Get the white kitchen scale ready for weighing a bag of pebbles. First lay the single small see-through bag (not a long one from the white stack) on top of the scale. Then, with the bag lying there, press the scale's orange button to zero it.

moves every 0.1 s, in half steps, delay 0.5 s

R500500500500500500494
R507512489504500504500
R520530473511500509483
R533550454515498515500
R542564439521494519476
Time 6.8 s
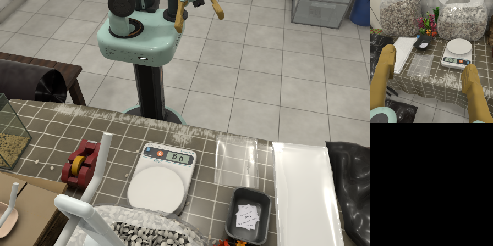C550 R510611424511529405407536500100e461567474

R544572433523492520500
R543576431525490520489
R541576431525488518500
R539576431523488516490
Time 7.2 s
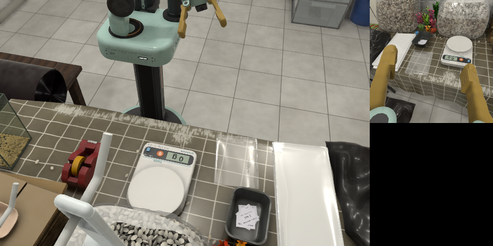C550 R513616420509534406405532502088e464567474

R537578429521486517500
R537578429521484515489
R533578430521482513500
R531580430519480511494
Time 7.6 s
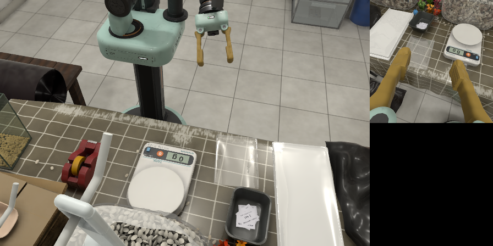C550 R523633404507553416401515502062e479573465

R527582430517478509500
R525582432515476507500
R520576439510478503500
R516566447506480500500
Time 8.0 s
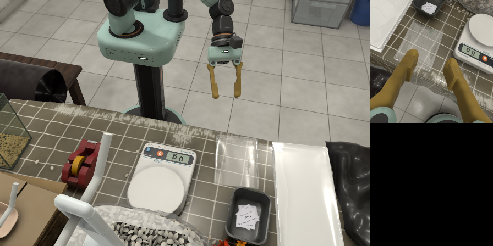C550 R531650389507567426400503494041e488585453

R511550459504484500500
R508536471502486500500
R505522484
R501508492500496498500
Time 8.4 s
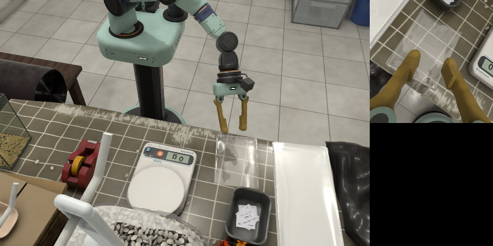C550 R536668374513575436402499479035e492601441

hold
hold
hold
R500504500
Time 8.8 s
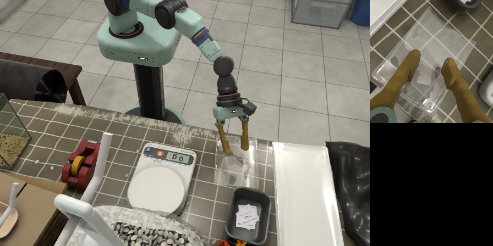C550 R538677368519577439405499470035e492612436

R500508500
R500510500
R500512500
R500512500
R498510500
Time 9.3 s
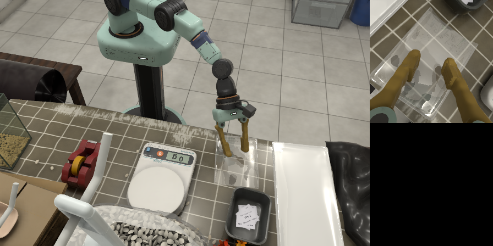C550 R538677368520577439405500469035e492612436

R498510500
R500512500
R500510500
R500510500
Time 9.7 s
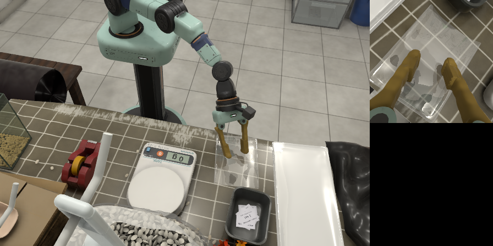C550 R538679368520577439405500469035e492613436

R500512500
R500500500
hold
R500500500500500500500
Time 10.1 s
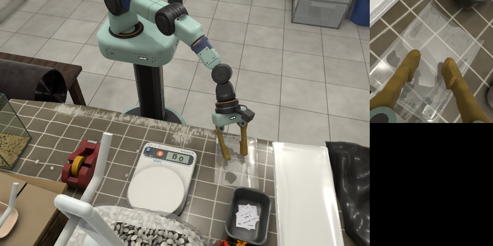C550 R538681368520577439405500469035e492615435

hold
hold
hold
R500502500
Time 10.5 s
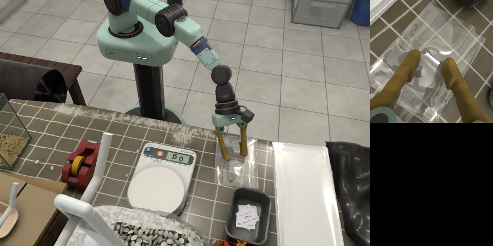C550 R538682368520577439405500469035e492616435

R500504500500500500490
R500504500500500500490
R500504500500500500490
hold
hold
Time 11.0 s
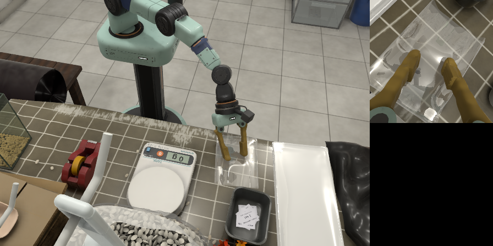C550 R538682368520576439405500469035e492615435

R500504498500500500490
R500504498500500500490
R500504500500500500490
hold
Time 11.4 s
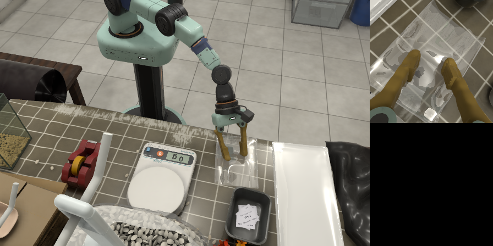C550 R538682368520576438405500469031e492616435

hold
R498502500500500500492
R498502498500500500492
R500502498500500500495
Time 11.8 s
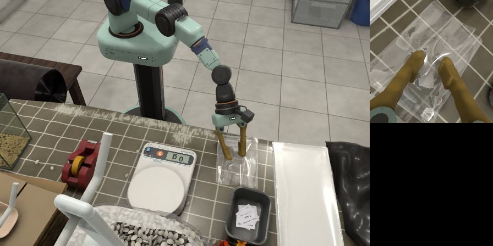C550 R538682368520576438405500469024e492616435

hold
hold
hold
R498500500
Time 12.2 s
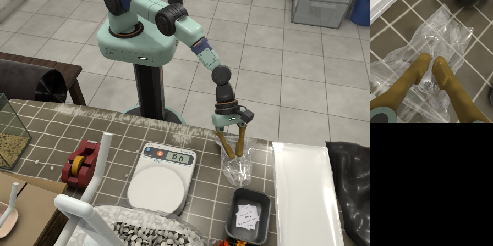C550 R538682368520576438405500469005e492616435

R498490500
R498474500
R498452498
R494434496
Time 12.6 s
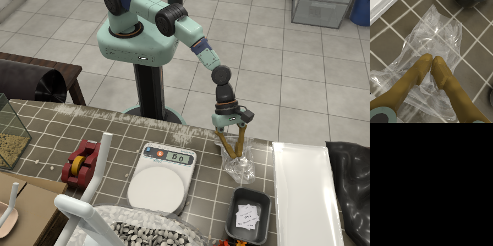C550 R538682368520576438405500469000e492616435

R488428495
R483430491
R481444487
R483462489
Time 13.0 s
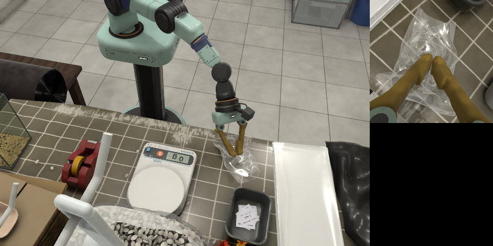C550 R537678368520576438405500469000e492613436

R487480493
hold
hold
hold
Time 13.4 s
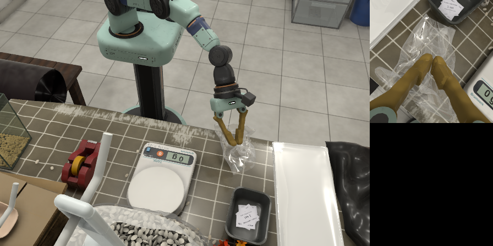C550 R535663366520576438405500469000e489603436

hold
hold
hold
hold
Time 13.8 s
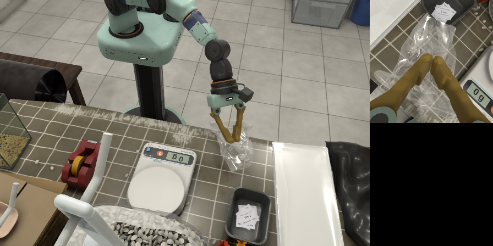C550 R533660365520576438405500469000e487600436

hold
hold
hold
hold
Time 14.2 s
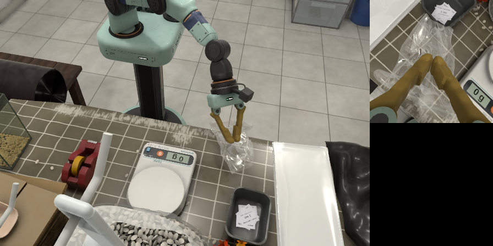C550 R533660365520576438405500469000e487600436

hold
hold
hold
hold
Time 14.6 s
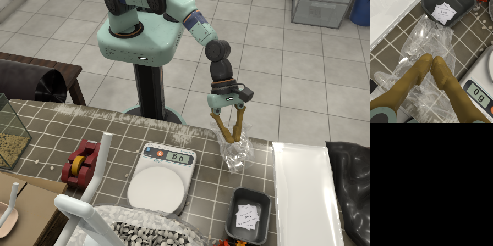C550 R533660365520576438405500469000e487600436

hold
hold
hold
hold
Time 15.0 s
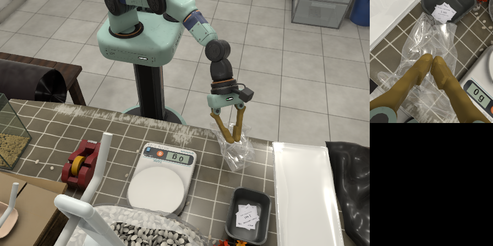C550 R533660365520576438405500469000e487600436

hold
hold
hold
hold
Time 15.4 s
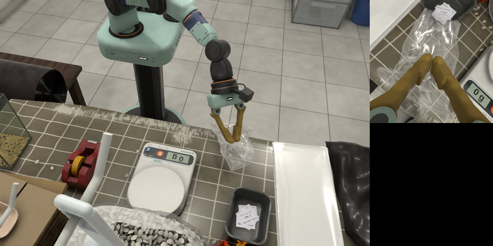C550 R533660365520576438405500469000e487600436

hold
hold
hold
hold
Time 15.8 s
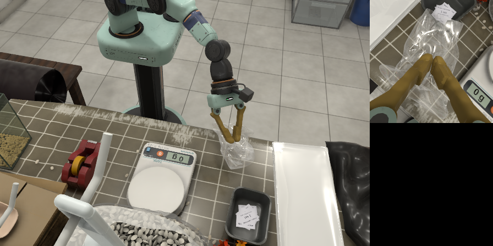C550 R533660365520576438405500469000e487600436

hold
hold
hold
hold
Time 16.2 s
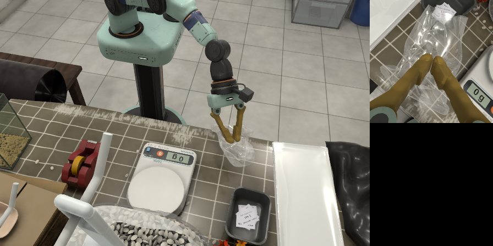C550 R533660365520576438405500469000e487600436

hold
hold
hold
hold
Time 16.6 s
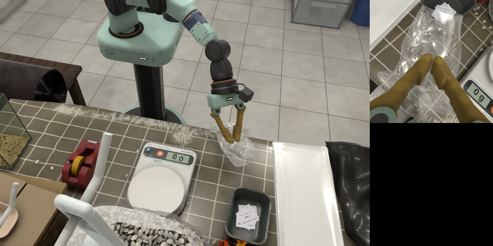C550 R533660365520576438405500469000e487600436

hold
hold
hold
hold
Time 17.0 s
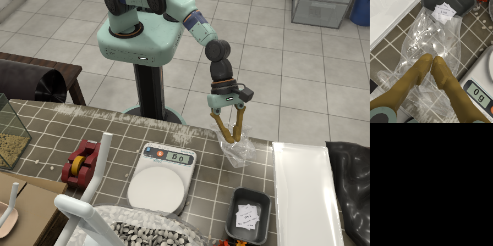C550 R533660365520576438405500469000e487600436

hold
hold
hold
hold
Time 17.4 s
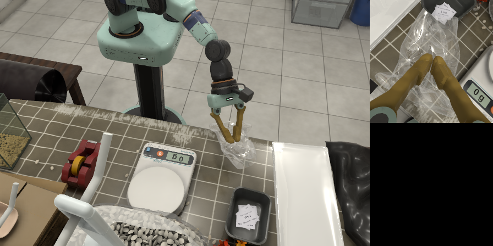C550 R533660365520576438405500469000e487600436

hold
hold
hold
hold
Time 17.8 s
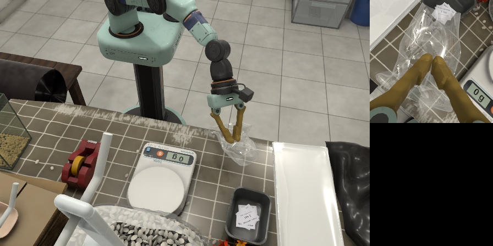C550 R533660365520576438405500469000e487600436

hold
hold
hold
hold
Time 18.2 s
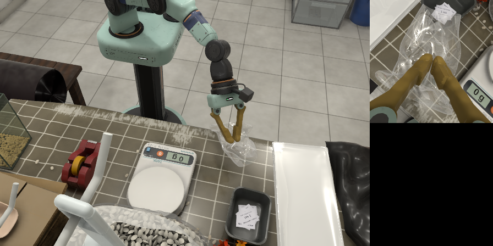C550 R533660365520576438405500469000e487600436

hold
hold
R479498489502504500500
R456496477502508500500
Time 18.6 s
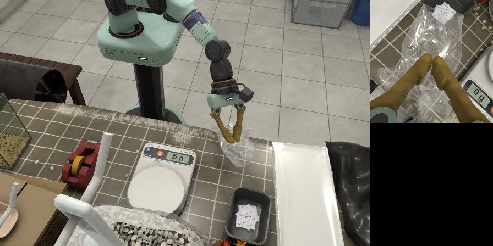C550 R533660365520576438405500469000e487600436

R433494464502512500500
R417494458504514502500
R411492454504516502500
R409492454502516502500
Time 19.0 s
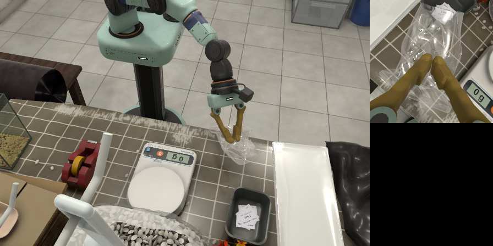C550 R531660364519576438405500470000e487599436

R409492456502518502500
R409494456504518502500
R411504454504516502500
R415518456502514502500
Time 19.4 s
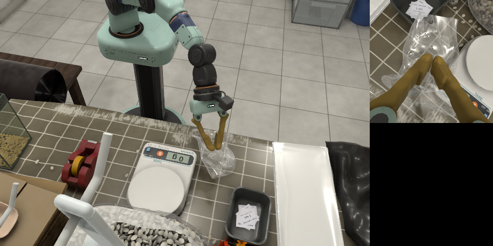C550 R515658356513578439402501479000e480597432

R433534464
R454544475
R471546486
R483540491
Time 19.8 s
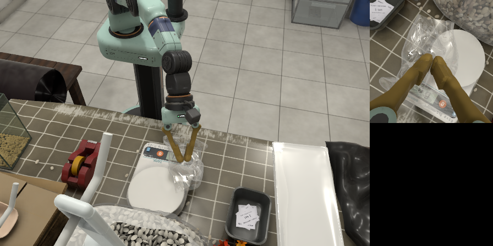C550 R498657347507580440401501490000e474597428

R490530495
R494520498500500500540
R498510500500500500540
R500504500500500500540
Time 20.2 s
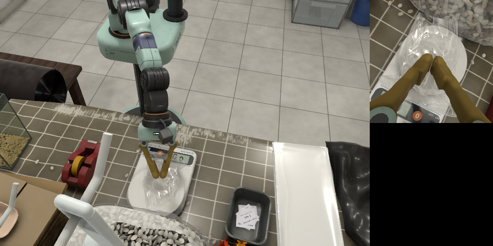C550 R485666341504580440400500494000e468605422

R500500500500500500540
R500500500500500500540
R500498500500502500540
R500500500500500500525
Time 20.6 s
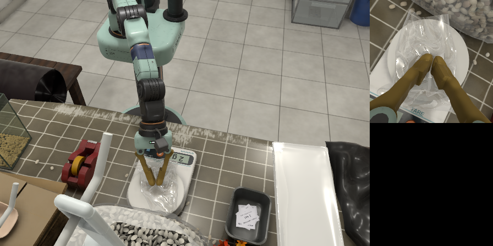C550 R484671340503580440400500495000e467608421

R500500500
R498498500500500500500
R498488506
R499476512
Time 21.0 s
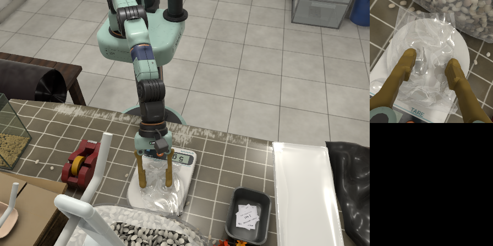C550 R484671340503580440400500495051e467608421

R499462518
R500452522
R498446526
R498444528
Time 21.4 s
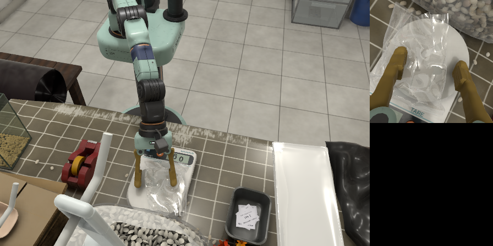C550 R483671340503580440400500495072e467608421

R498450524
R499462518
R499480508
hold
